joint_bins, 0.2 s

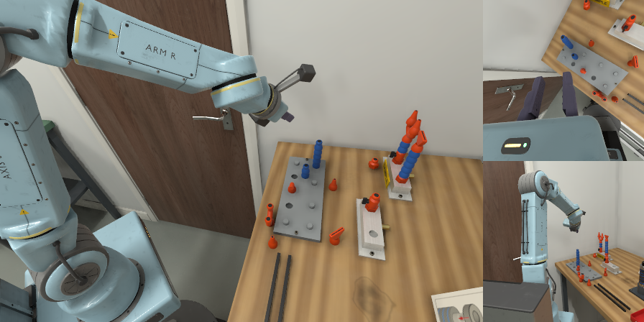R joints -15 11 -29 113 -119 -26 -38, 588 -56 312, 70 9 -71, -11 -97 -23, 30. Torso joints 585. Camera 263 -406 633, 35 64 -69, 81 -57 -12

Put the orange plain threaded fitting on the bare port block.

130 130 122 124 111 109 127 107 128
